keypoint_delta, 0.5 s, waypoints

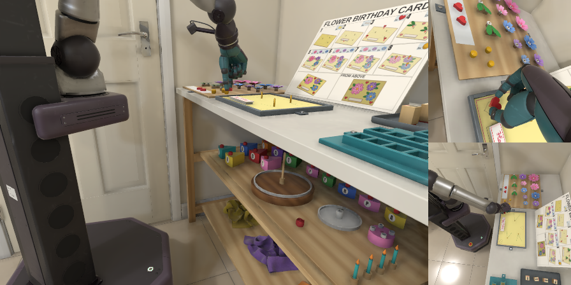R 48 74 826, 0 100 0, 37 0 93, 10, tips 15 28 124, 15 62 126, 7 43 71, -10 40 63, -21 40 57. Base. Camera 901, 0 31 95, 100 0 0

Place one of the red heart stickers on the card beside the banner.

R504507493503499509496499491t500503500i500497499m500500500r500500501l500500500 B500500500
